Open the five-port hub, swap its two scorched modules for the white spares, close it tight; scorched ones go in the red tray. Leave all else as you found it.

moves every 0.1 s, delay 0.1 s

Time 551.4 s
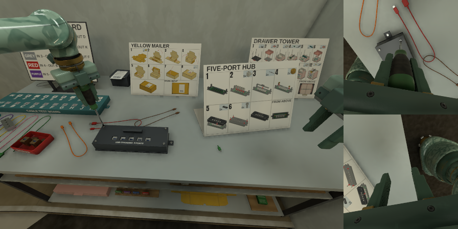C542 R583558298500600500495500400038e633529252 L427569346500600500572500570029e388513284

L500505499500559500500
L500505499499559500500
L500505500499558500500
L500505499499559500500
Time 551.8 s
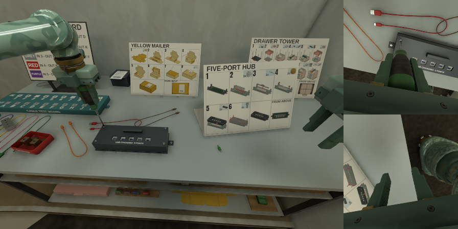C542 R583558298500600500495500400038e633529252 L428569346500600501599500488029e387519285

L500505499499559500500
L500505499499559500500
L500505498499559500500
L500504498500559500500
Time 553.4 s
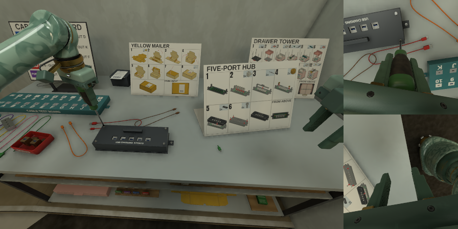C542 R583558298500600500495500400038e633529252 L427569345500600501415500552029e387538289

L500504500499558500500
L501504500499560500500
L501503500499555500500
L500499500500534499500
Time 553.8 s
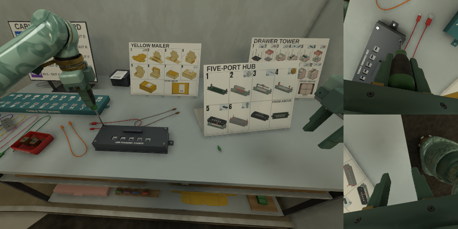C542 R583558298500600500495500400038e633529252 L427569345499600500487500599029e389542290

L499494500500508499500
L500494499500479499500
L501497498501456500500
L500499498501446500500
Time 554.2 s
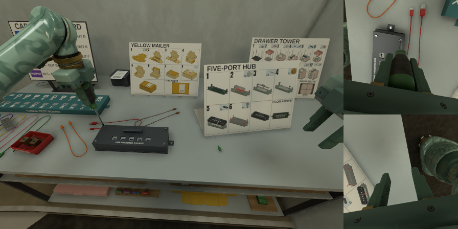C542 R583558298500600500495500400038e633528252 L427568345500600500501500600029e389541290

L499499499501444499500e496489497
L500499499501445499500
L501499499500445500500
L501499499500445500500
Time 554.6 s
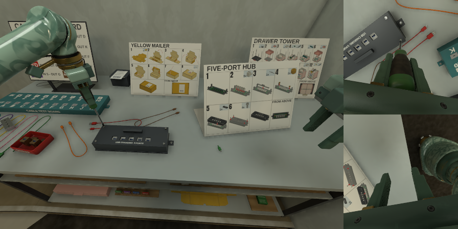C542 R583558298500600500495500400038e633529252 L427568345500600500426500567029e387536288

L500499499501445500500
L500499499501445500500
L501499499501445500500
L501499500500445500500
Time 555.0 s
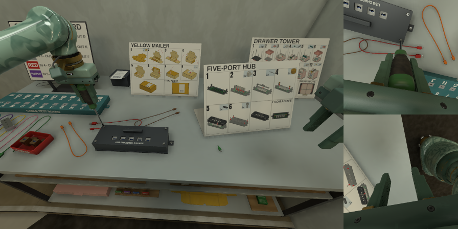C542 R583558298500600500495500400038e633529252 L428568345500600500401500489029e386530287

L501499500500445499500
L501499500501445499500
L500499500501444500500
L500499500500445500500
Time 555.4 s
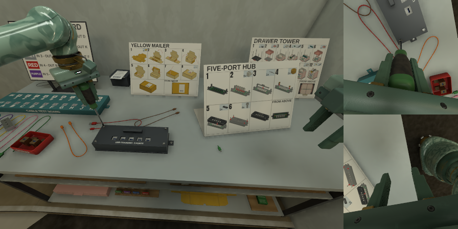C542 R583558298500600500495500400038e633529252 L428568345500600500443501418029e386524286

L501499501500445500500
L500500501500444500500
L499499500500444500500
L499499500500444500500
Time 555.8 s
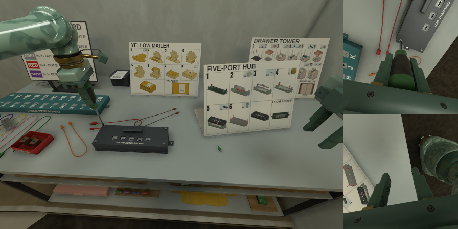C542 R583558298500600500495500400038e633529252 L428568345500600500525500403029e387519285

L500499500501445500500
L500499500501445500500
L499499500500449500500
L499499500500468499500
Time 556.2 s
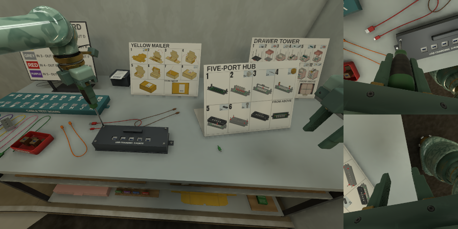C542 R583558298500600500495500400038e633529252 L428568346500600500589500455029e388514284

hold
L500499499500499500500
hold
hold
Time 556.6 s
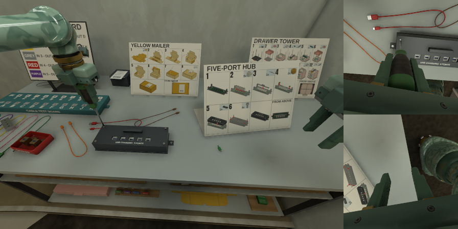C542 R583558298500600500495500400038e633529252 L428568346500600500598500482029e389512284

L499501500
L499503500501499500500
L499505499
L500505499500504500500
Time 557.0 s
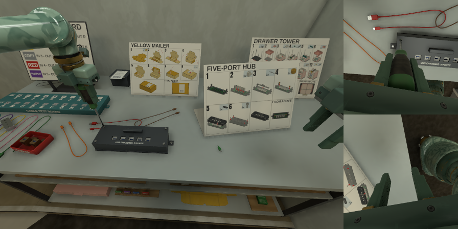C542 R583558298500600500495500400038e633529252 L427568346500600500599500483029e388512284

L500504500500524500500
L501504500499545501500
L500504499499554500500
L500504499500557500500
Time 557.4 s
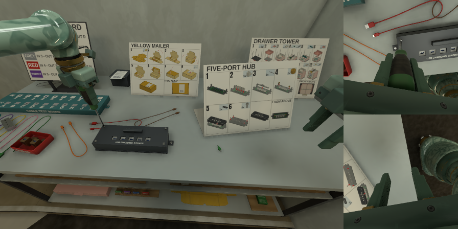C542 R583558298500600500495500400038e633529252 L428569346500600500587500450029e388515285

L500504498500556500500
L500504499499556500500
L500504499499556500500e498510501
L500504499500557500500e498511501
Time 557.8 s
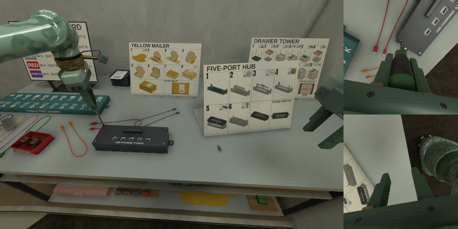C542 R583558298500600500495500400038e633529252 L428569346500600500519500402029e386521286

L499504498500557500500
L499504499499557500500
L499504499499556500500
L500504499500556500500
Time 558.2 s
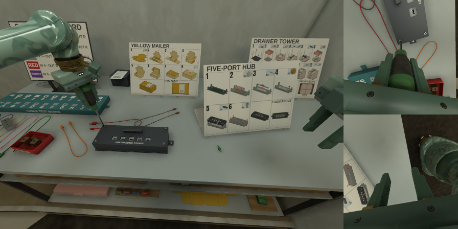C542 R583558298500600500495500400038e633529252 L428569345500600500438500421029e386526286

L499504499500556500500
L499504500499556500500
L500504500499557500500
L500504499500557500500
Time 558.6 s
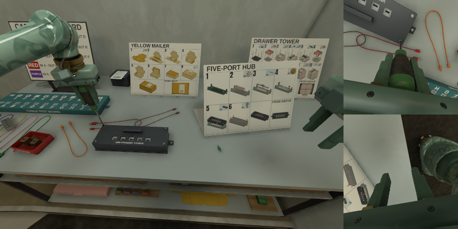C542 R583558298500600500495500400038e633529252 L428569345500600500400500495029e386532288

L500504499500557500500
L500503500499556500500
L500503500499556500500
L500503500499557499500
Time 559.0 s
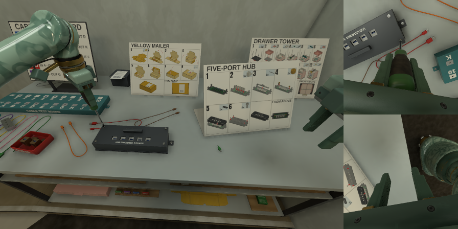C542 R583558298500600500495500400038e633529252 L428569345499600500431499572029e387537289

L500503500499557499500
L500503500499552499500
L500498499499533499500
L500494499500508499500
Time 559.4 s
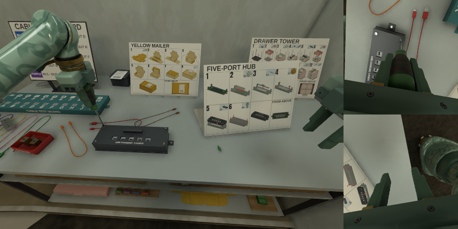C542 R583558298500600500495500400038e633529252 L427569345499600500507500600029e389543290

L500494498500479500500
L500496498500455500500
L500498499501446500500
L500499499501445500500e496490497
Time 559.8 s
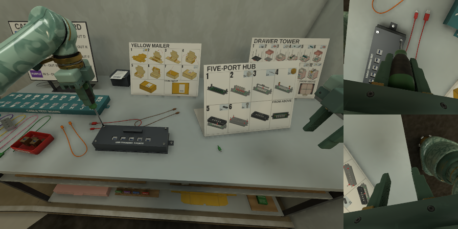C542 R583558298500600500495500400038e633529252 L427568345500600500481500598029e388539290

L501499499501445499500
L501500499501445499500
L500499499500444500500
L500499499500444500500
